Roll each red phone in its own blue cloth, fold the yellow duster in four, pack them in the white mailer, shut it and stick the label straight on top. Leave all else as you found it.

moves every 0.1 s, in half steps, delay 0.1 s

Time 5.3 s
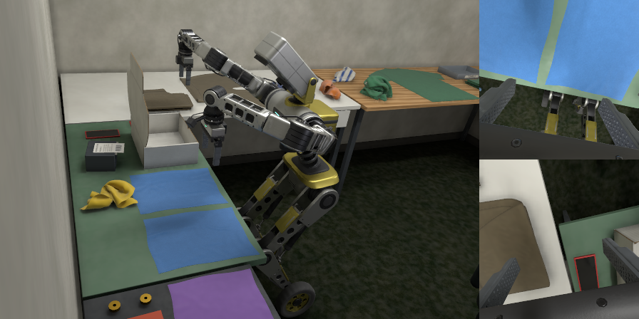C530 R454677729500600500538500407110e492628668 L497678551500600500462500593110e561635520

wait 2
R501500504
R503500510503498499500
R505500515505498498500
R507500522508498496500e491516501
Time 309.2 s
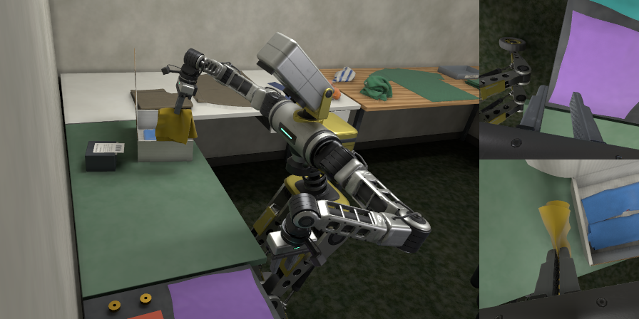C530 R460665605475597494477500597004e504643666 L550689435494598516407500462031e623652439

R470498559
R468498559
R468498559
R470500555
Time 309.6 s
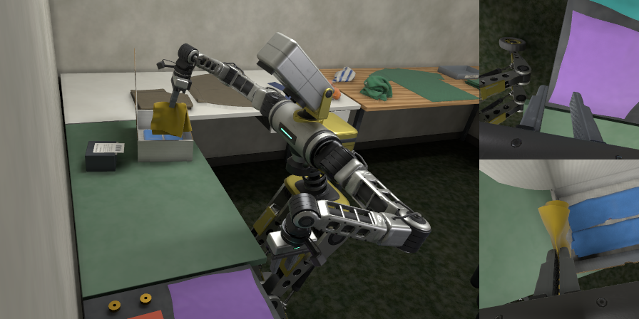C530 R453665618475597494478500597004e509645670 L550689435494598516407500462031e623652439

R473504552
R478512539
R485518524
R492526512
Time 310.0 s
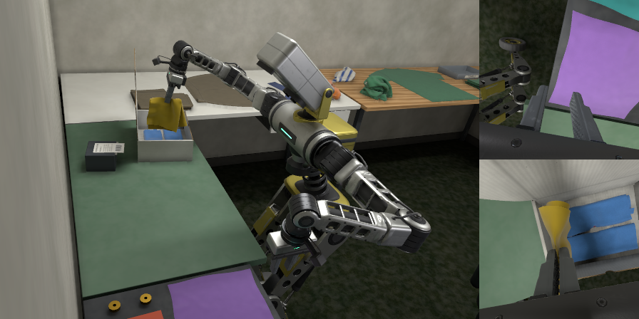C530 R447666629475597494478500597004e511646672 L550689435494598516407500462031e623652439

R496532505
R497534503
R497532501
R497532501
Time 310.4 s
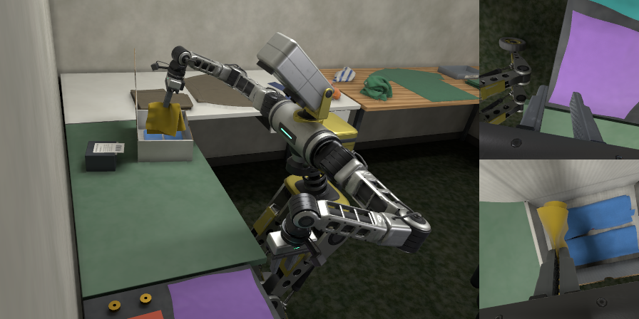C530 R446672631475597494478500597004e513647674 L550689435494598516407500462031e623652439

R498532499501500498500
R498534499
R498532499
R498532499
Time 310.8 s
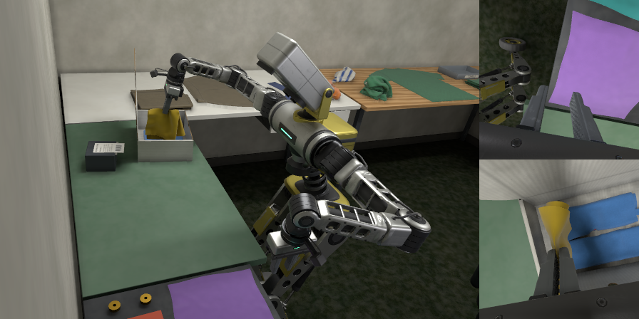C530 R445679631476597494478500597004e514648674 L550689435494598516407500462031e623652439

R498528499501500498500
R500522500
R500514500
hold
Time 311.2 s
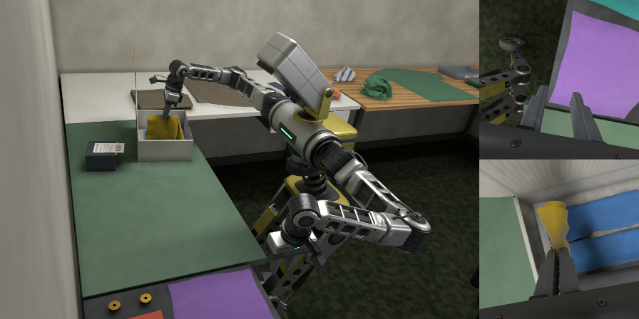C530 R445686631477597495477500597004e515649675 L550689435494598516407500462031e623652439

hold
hold
hold
hold
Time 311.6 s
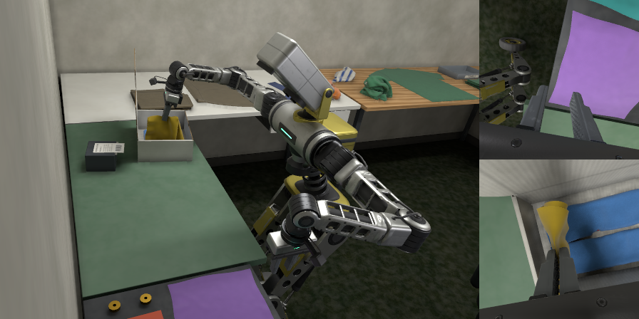C530 R445686631476597495477500597004e515649675 L550689435494598516407500462031e623652439

R497510508
R496520518
R493524531
R490520539
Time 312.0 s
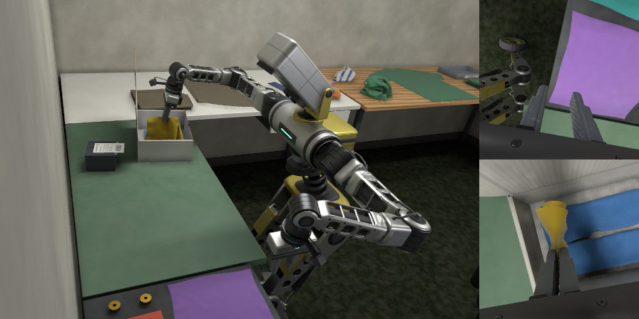C530 R444688633477597495477500597004e516649675 L550689435494598516407500462031e623652439

R492516535
R494512530502500501500
R494512528504500501500
R494512528
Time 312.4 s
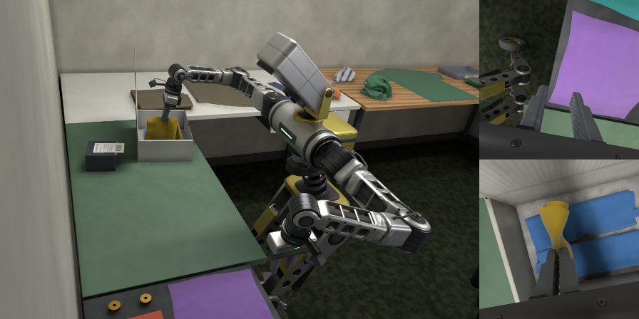C530 R443692639477597494477500597004e519649677 L550689435494598516407500462031e623652439

R492514527502500501500
R492516527504500501500
R492518529
R494518530
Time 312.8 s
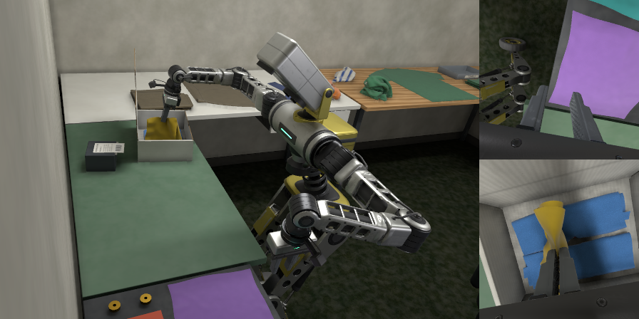C530 R441695646476597497477498597004e520650678 L550689435494598516407500462031e623652439

R494518528502500501500
R494520528504500501500
R494522528
R492522527502500501500
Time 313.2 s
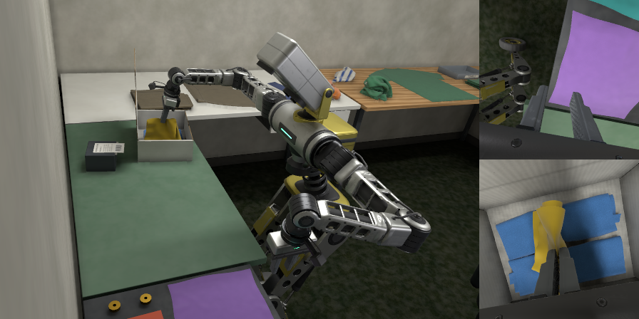C530 R440700652475597498477496597004e521650678 L550689435494598516407500462031e623652439

R494522523502500501500
R494524523504500501500
R496524524
R496524524
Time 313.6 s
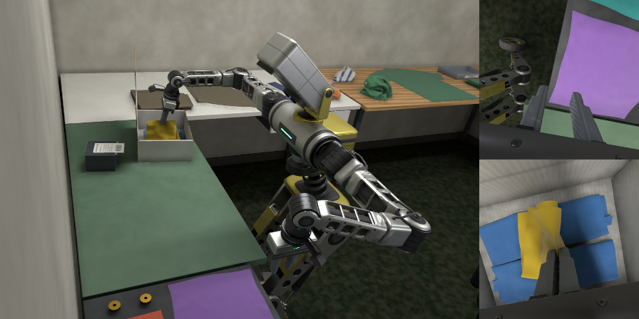C530 R439705658475597500477494597004e522650678 L550689435494598516407500462031e623652439

R495524521502502501500
R495524520504500499500
R495524520504500501500
R495524521
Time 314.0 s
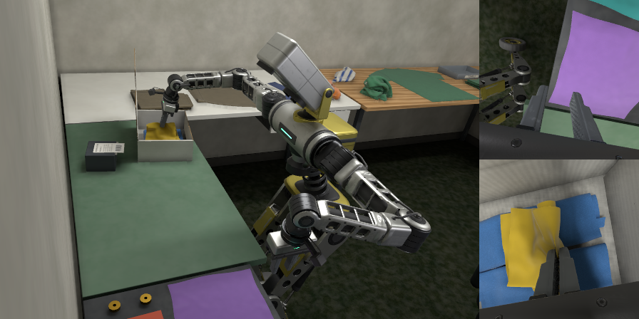C530 R438710663475597502477492597004e521650678 L550689435494598516407500462031e623652439

R496530524502500501500
R493534525
R494532523
R495524520
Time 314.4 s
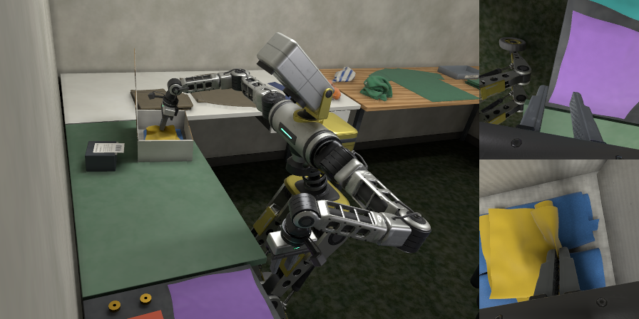C530 R436716668474597503477491597004e520651678 L550689435494598516407500462031e623652439

R499512510
hold
hold
R499500502
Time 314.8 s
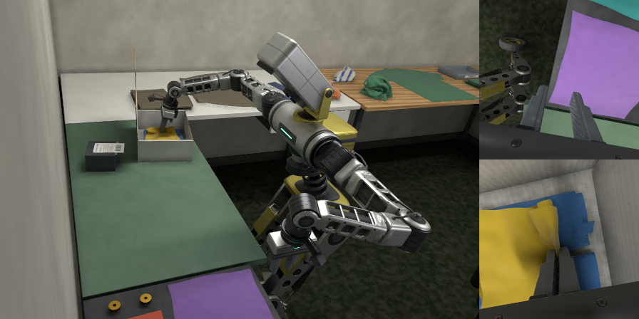C530 R436720670474597503477491597004e520651678 L550689435494598516407500462031e623652439

hold
hold
R500500500500500500510
R499500504
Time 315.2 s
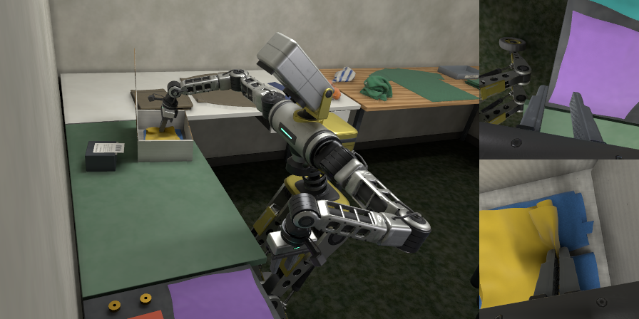C530 R436720671474597503477491597004e520651678 L550689435494598516407500462031e623652439

R497500509500500500524
R498500512
R497500514
R497500514
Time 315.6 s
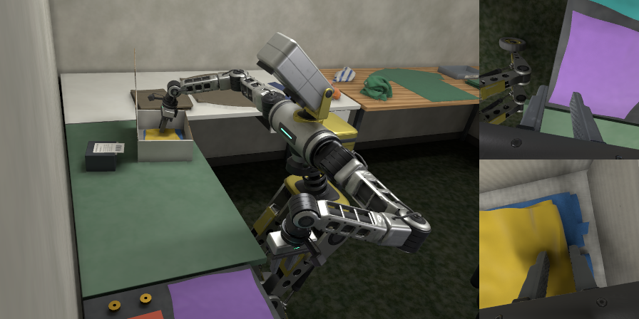C530 R435720673474597503477491597028e520651677 L550689435494598516407500462031e623652439

R497498509
R496494511
R497490516
R496486518
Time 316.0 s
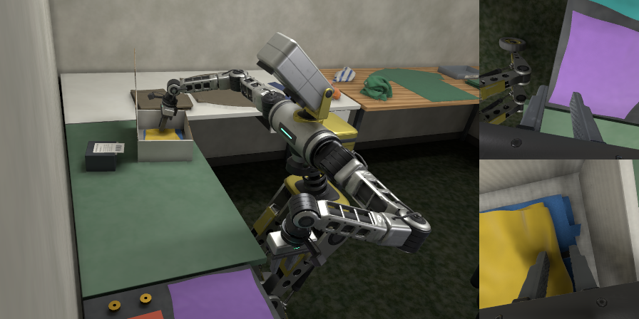C530 R435719675474597503477491597028e519651677 L550689435494598516407500462031e623652439

R497482516
R499476510
R500472506
R504462501
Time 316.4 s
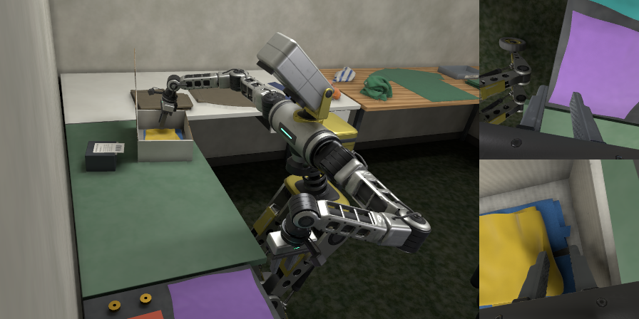C530 R434715678474597503477491597028e519651677 L550689435494598516407500462031e623652439

R508448496
R515434488
R522426480
R527432471
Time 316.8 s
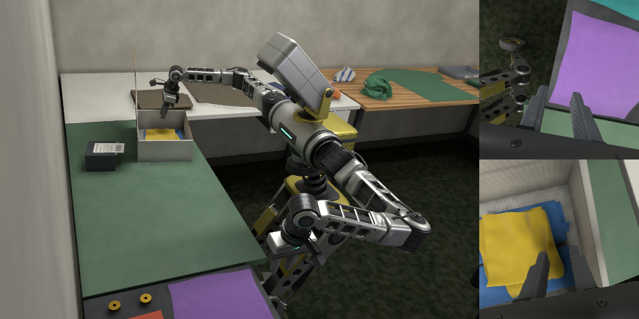C530 R436702677474597503477491597028e522650679 L550689435494598516407500462031e623652439

R528444470
R517468481
hold
hold
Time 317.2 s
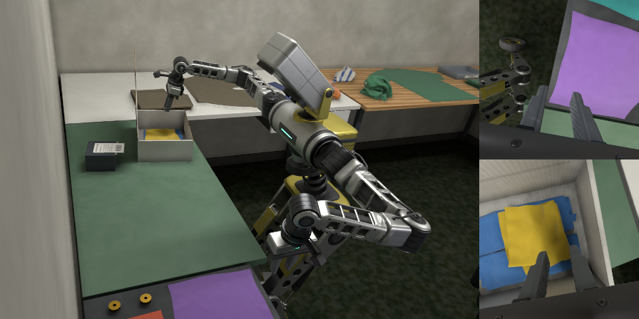C530 R441692672474597503478491597028e526649680 L550689435494598516407500462031e623652439

hold
R500500500
hold
R501502496501502498500
R506508489499504496500
R511516476497506490500
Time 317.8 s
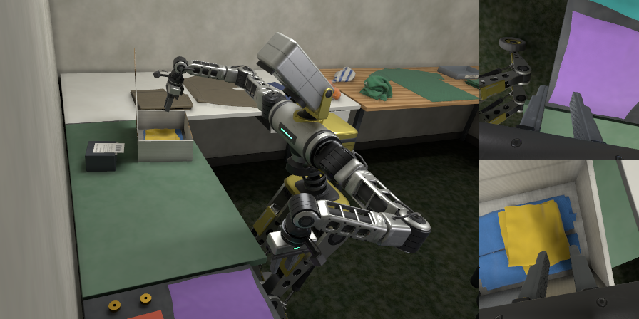C530 R441692672475597503478491597028e526649680 L550689435494598516407500462031e623652439

R517524464497508484500
R522530455499512480497
R526534450497514478500
R526536450495514477500
